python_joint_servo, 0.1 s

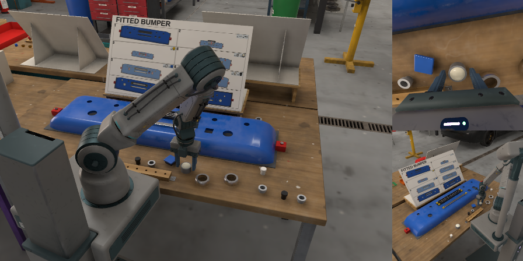R joints 61 49 46 134 102 -34 -136, 387 -119 24, 0 1 -100, 10 -99 -1, 58. Torso joints 578. Base. Camera -502 -561 890, 75 33 -57, 41 -91 0
arm.servo_j([1.064, 0.855, 0.811, 2.345, 1.772, -0.588, -2.372])
arm.gripper.move(0.058)
torso.move(0.578)
base.move(0.000, 0.000, 0.000)

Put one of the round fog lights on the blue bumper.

arm.servo_j([1.061, 0.856, 0.807, 2.345, 1.765, -0.587, -2.365])
